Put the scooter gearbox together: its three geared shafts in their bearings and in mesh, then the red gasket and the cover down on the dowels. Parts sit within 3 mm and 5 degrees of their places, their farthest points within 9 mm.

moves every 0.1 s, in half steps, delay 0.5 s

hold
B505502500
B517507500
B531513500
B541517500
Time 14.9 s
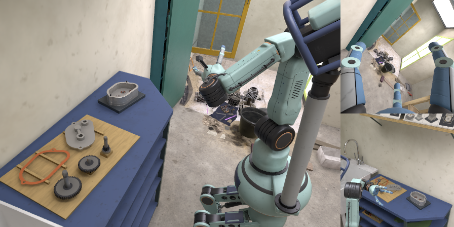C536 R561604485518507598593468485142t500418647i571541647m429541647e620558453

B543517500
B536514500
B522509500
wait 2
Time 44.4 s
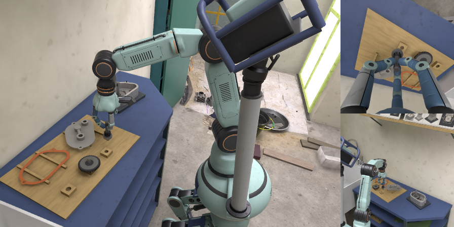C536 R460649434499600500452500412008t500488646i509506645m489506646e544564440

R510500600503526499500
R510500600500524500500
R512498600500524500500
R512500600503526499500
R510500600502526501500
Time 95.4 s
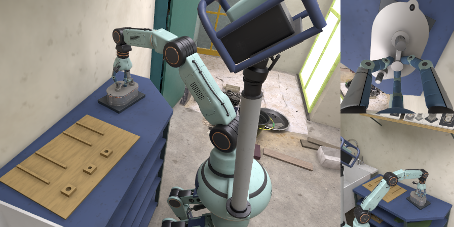C536 R459663535500600496427503569019t500483646i515508645m484509645e522589480

hold
hold
Rt500511495i485492492m514492493
R500500500t500499500i499500500m501500500
Rt500498500i502501500m498501500
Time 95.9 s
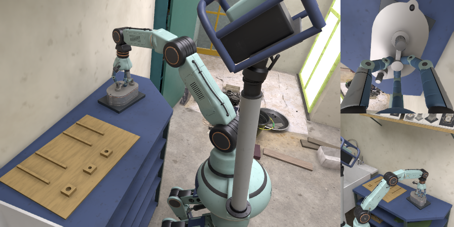C536 R459663535501600496427503569019t500483646i515508645m484509645e522589479

Rt500496500i503502500m497502500
R500500500t500490500i509505500m491505500
R500496500t500484500i515509500m485508500
R500492500t500488500i512507500m489506500
R500488500t500493500i507504500m494503500
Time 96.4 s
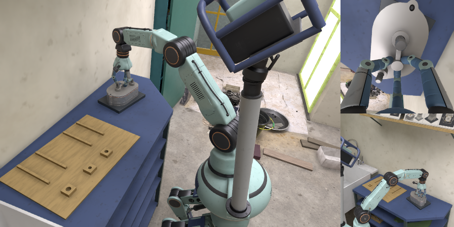C536 R459663535501600495427504569022t500481646i516509646m483510646e522589480

R500474500
R503456499m500500501
R503440499502500501500
R503430499503500503500
R504434495510500508500
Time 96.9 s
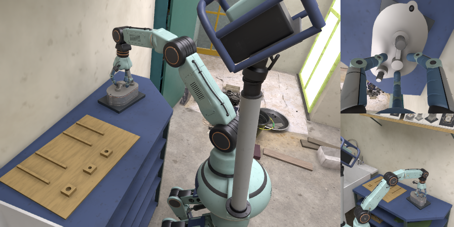C536 R459662535501600495427504569052t500466646i529517646m470517646e522589480

R510444491516502514500
R517464483520502520500
R522480481523502524500
R528492476525500524500
R534498472527500525500
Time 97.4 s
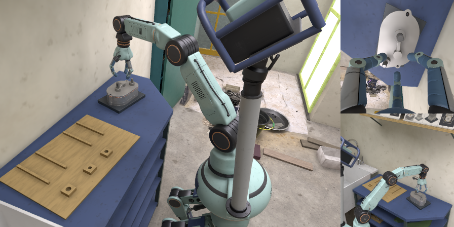C536 R459648535499600497427501569053t500465646i530517646m470517647e524586478

R535500470527500525500
R532502471525500524500
R528502476525498524500
R524502481527498525500
R516502485523500524500
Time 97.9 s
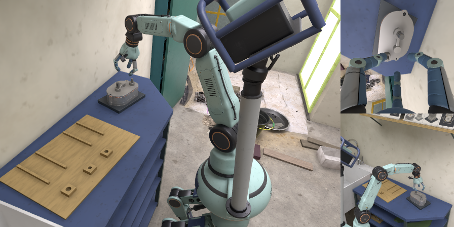C536 R464641530479596518431472567053t500465646i530517646m470517647e539570463

R511502489518500520500
R506502496512498513500
R503500499
hold
hold
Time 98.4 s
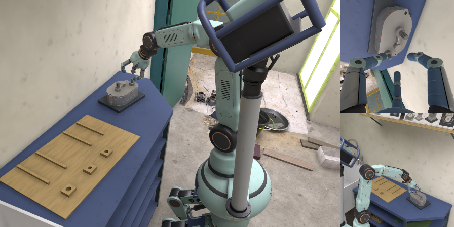C536 R471641524458581540441441556053t500465646i530517646m470517647e557560445

hold
hold
hold
hold
hold
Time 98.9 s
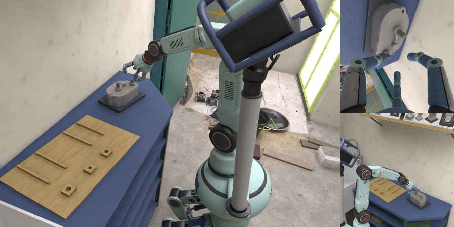C536 R472641524451574546446433551053t500465646i530517646m470517647e562559441

hold
hold
hold
hold
hold
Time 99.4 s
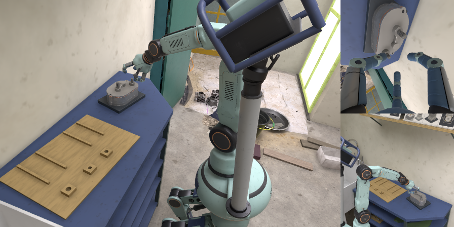C536 R472641524451574545446433551053t500465646i530517646m470517647e561559441

hold
hold
hold
hold
hold
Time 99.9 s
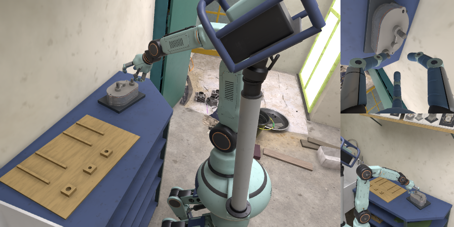C536 R472641524451575545446433551053t500465646i530517646m470517647e561559441

hold
hold
hold
hold
hold
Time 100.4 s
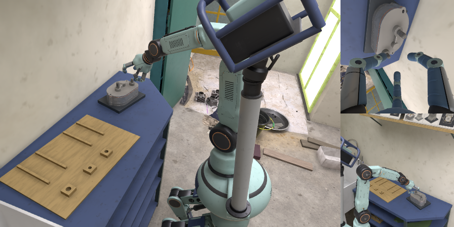C536 R472641524451575545446433551053t500465646i530517646m470517647e561559441

done
